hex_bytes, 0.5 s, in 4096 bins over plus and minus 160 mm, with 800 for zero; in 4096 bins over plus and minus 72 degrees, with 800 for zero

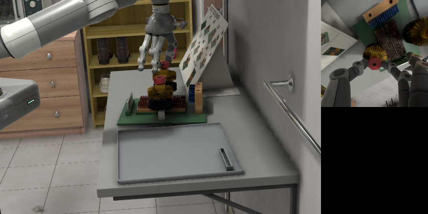R -17 521 1884, 0 100 0, -59 0 -80, 33, tips 0 -29 176, 30 94 176, 0 27 178, -30 95 176. Camera 690, -2 35 94, 100 5 0

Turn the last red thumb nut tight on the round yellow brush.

8058008067FE8013DBB1880078F8058008BF79A8008788098008EB77E
